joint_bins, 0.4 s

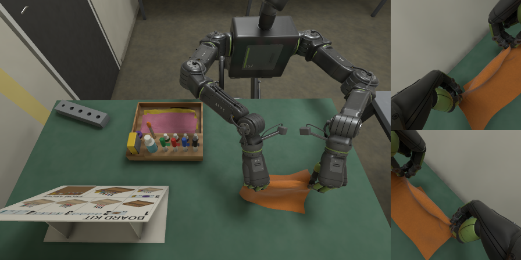R joints 107 22 -101 64 81 -56 35, 688 -109 91, 11 0 -99, 97 21 11, 0, tips 19 41 122, 23 55 124, 6 43 124, -11 43 56, -22 42 51. L joints 96 20 -80 62 -114 65 -147, 691 90 91, 12 -1 -99, -97 21 -12, 0, tips 18 -41 123, 24 -54 125, 6 -45 125, -10 -43 56, -22 -42 51. Torso joints 215. Base. Camera 872 -295 760, -51 -2 -86, -1 100 -2

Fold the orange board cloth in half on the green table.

144 147 128 173 98 130 163 0 128 128 128 128 128 128 128 128 128 128 128 128 128 128 128 138 148 128 175 109 129 154 0 128 127 128 128 129 128 128 128 128 128 128 128 128 128 128 128 128 128 128
